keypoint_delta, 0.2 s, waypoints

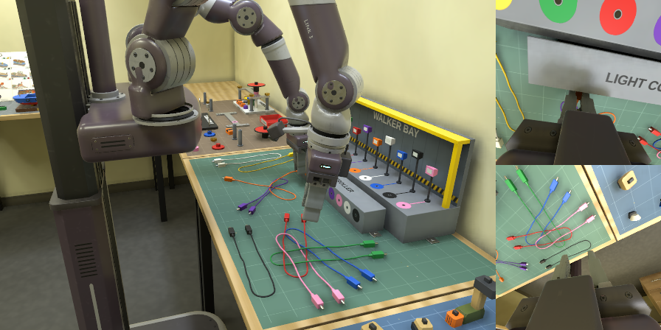R 112 346 637, -14 99 7, -11 5 -99, 36. L 162 487 1151, 8 100 3, 28 0 -96, 12. Base. Camera 531, 0 38 92, 100 1 0

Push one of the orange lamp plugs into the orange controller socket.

R502500501500501500500501500 L498500500508500489500500511 B501500500
